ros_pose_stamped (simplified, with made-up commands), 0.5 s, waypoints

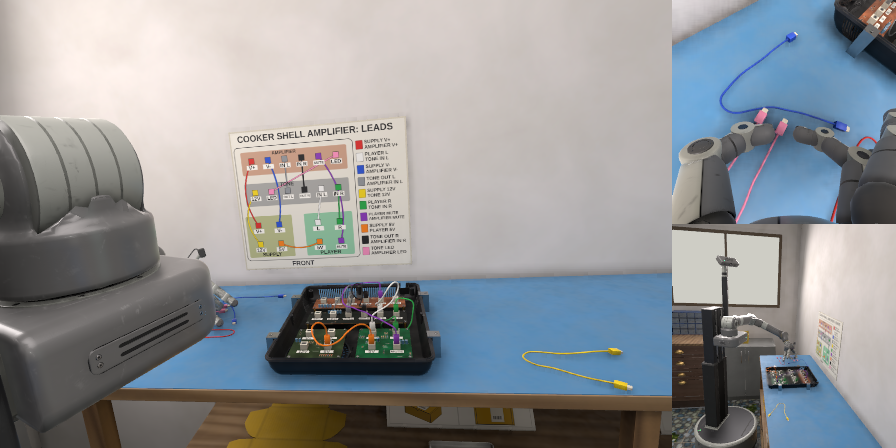R 569 402 24, 52 -41 -75, -50 -86 12, 22, tips 0 -24 158, 30 125 157, 0 22 160, -30 124 158. Base. Camera -128 -424 437, 85 50 -19, 49 -87 -8
pose: {position: {x: 0.5692, y: 0.4022, z: 0.0235}, orientation: {x: 0.908, y: -0.222, z: 0.324, w: 0.148}}
gripper: {position: 0.0218}
thumb: {thumb_x: 0.0000, thumb_y: -0.0236, thumb_z: 0.1577}
index: {index_x: 0.0303, index_y: 0.1246, index_z: 0.1568}
middle: {middle_x: 0.0000, middle_y: 0.0215, middle_z: 0.1599}
ring: {ring_x: -0.0303, ring_y: 0.1236, ring_z: 0.1581}
base: {forward: 0.0000, left: 0.0000, turn_left: 0.000}

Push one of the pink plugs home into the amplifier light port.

pose: {position: {x: 0.5744, y: 0.3998, z: 0.0079}, orientation: {x: 0.908, y: -0.222, z: 0.324, w: 0.147}}
gripper: {position: 0.0220}
thumb: {thumb_x: 0.0000, thumb_y: -0.0235, thumb_z: 0.1577}
index: {index_x: 0.0303, index_y: 0.1249, index_z: 0.1566}
middle: {middle_x: 0.0000, middle_y: 0.0222, middle_z: 0.1600}
ring: {ring_x: -0.0303, ring_y: 0.1251, ring_z: 0.1573}
